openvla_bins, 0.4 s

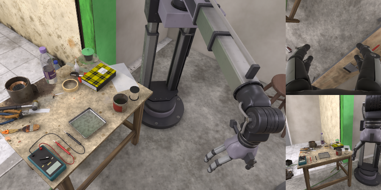R 291 234 732, -9 68 72, 99 -2 15, 122, tips 18 -69 147, 18 69 147, -18 69 147, -18 -69 147. Camera 942, 9 -67 -73

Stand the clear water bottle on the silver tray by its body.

76 90 155 112 143 145 228 128 132 128 128 125 128 128 125 128 128 131 128
